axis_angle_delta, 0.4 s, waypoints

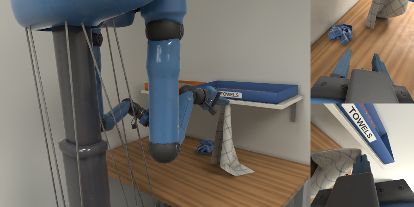R 508 -172 362, 93 -23 -28, 16 -43 89, 2. L 464 184 192, 50 -66 -57, -86 -43 -26, 52. Camera -565 -805 623, 69 69 -20, 70 -71 -5

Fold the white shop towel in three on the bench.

right position: -0.2 5.1 8.4; rotation: -0.63 -0.23 0.74 11.4; gripper: 0.0
left position: -1.1 1.5 0.5; rotation: -1.00 0.00 0.00 9.5; gripper: 5.5
